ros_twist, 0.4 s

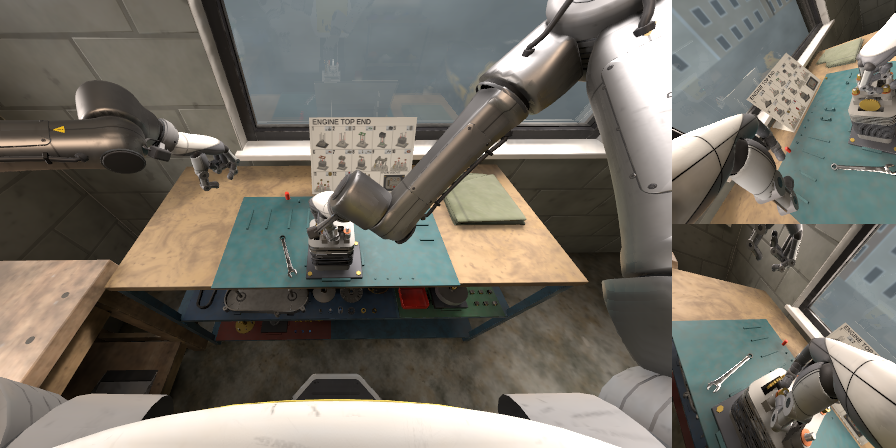R 493 33 210, 3 1 -100, 87 49 3, 3, tips 17 36 122, 19 64 123, 7 47 75, -11 43 67. L 581 287 297, 0 0 -100, -81 58 0, 13, tips 16 -30 123, 18 -72 124, 7 -47 80, -11 -44 71. Base. Head 0 50. Camera 133 2 668, 64 0 -77, 0 -100 0

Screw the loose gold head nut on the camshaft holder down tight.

right_twist: {linear: {x: 0.000, y: -0.001, z: 0.000}, angular: {x: 0.00, y: 0.02, z: -0.82}}
right_gripper: {position: 0.000}
right_thumb: {thumb_x: 0.001, thumb_y: 0.010, thumb_z: -0.004}
right_index: {index_x: 0.002, index_y: -0.012, index_z: -0.006}
right_middle: {middle_x: 0.000, middle_y: 0.000, middle_z: -0.014}
right_ring: {ring_x: 0.000, ring_y: 0.002, ring_z: -0.014}
left_twist: {linear: {x: 0.000, y: -0.001, z: 0.000}, angular: {x: 0.00, y: 0.00, z: 0.00}}
left_gripper: {position: 0.013}
left_thumb: {thumb_x: 0.000, thumb_y: 0.000, thumb_z: 0.000}
left_index: {index_x: 0.000, index_y: 0.000, index_z: 0.000}
left_middle: {middle_x: 0.000, middle_y: 0.000, middle_z: 0.000}
left_ring: {ring_x: 0.000, ring_y: 0.000, ring_z: 0.000}
cmd_vel: {linear: {x: 0.000, y: 0.000}, angular: {z: 0.000}}
head: {pan: 0.00, tilt: 0.00}
